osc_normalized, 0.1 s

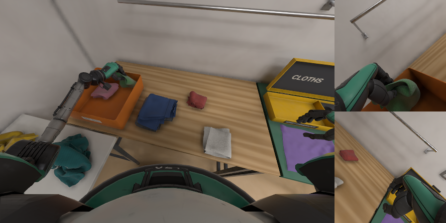R 265 -506 198, 25 0 -97, 97 -1 25, 35, tips 15 22 124, 21 72 126, 4 72 125, -12 72 122, -28 74 109. L 644 261 127, 50 -27 -82, -71 41 -57, 7, tips 15 -26 124, 21 -49 125, 2 -48 126, -13 -47 121, -28 -49 110. Base. Head 0 54. Camera 93 0 572, 54 0 -84, 0 -100 0

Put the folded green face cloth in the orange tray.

[0.000, 0.000, 0.000, 0.000, 0.000, 0.000, 0.27, 0.000, 0.000, 0.000, 0.000, 0.000, 0.000, 0.000, 0.000, 0.000, 0.000, 0.000, 0.000, 0.000, 0.000, 0.000, 0.000, 0.000, -0.035, 0.000, 0.000, 0.000, 1.00, 0.000, 0.000, 0.000, 0.000, 0.000, 0.000, 0.000, 0.000, 0.000, 0.000, 0.000, 0.000, 0.000, 0.000, 0.000, 0.000, 0.000, 0.000, 0.000, 0.000]
